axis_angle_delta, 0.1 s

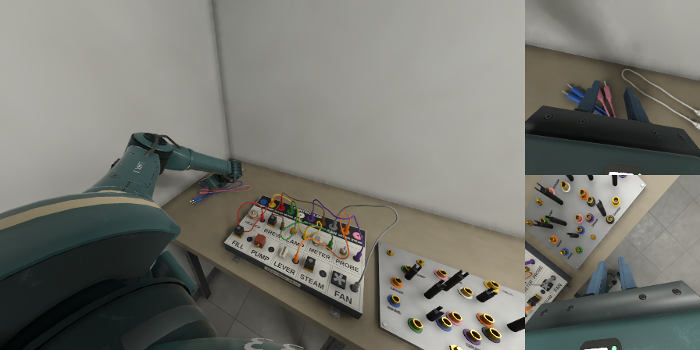R 349 -229 187, 24 -10 -97, -40 -92 -1, 22. L 424 667 59, -15 80 -58, 98 18 0, 44. Base. Head 40 34. Camera 97 57 539, 63 53 -56, 64 -76 0

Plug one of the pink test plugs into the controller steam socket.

right position: 0.0 0.0 0.0
left position: 1.1 -0.3 -1.3; gripper: 3.0
base: 0.0 0.0 0.0
